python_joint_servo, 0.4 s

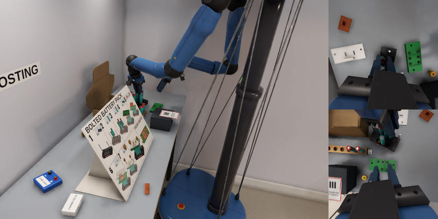R joints -30 -14 116 0 -77 0, 395 -37 133, 37 21 -91, 49 -87 0, 26. L joints -19 21 67 21 -83 -79, 530 -18 88, -2 -36 -93, -99 10 -1, 17. Torso joints 804. Base. Camera -168 1193 652, 35 -83 -44, -90 -43 10
right.servo_j([-0.516, -0.239, 2.017, -0.002, -1.341, 0.000])
right.gripper.move(0.026)
left.servo_j([-0.324, 0.367, 1.175, 0.359, -1.454, -1.378])
left.gripper.move(0.017)
torso.move(0.804)
base.move(0.000, 0.000, 0.000)

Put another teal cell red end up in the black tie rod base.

right.servo_j([-0.515, -0.239, 2.017, -0.002, -1.342, 0.000])
left.servo_j([-0.329, 0.358, 1.179, 0.360, -1.447, -1.376])
left.gripper.move(0.012)
